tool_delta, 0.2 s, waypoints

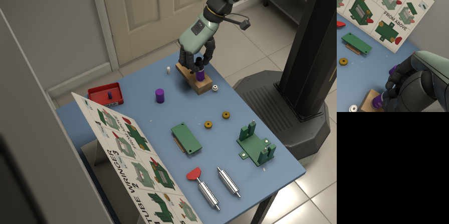R 62 913 797, 8 100 4, -88 9 -47, 19, tips 21 34 148, 31 72 149, 8 73 149, -13 52 67. Base. Camera 1036, -3 83 56, 100 4 0

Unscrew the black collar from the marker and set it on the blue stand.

R505503500499498466485t500525492i498492497m500491496r500500500 B500500500
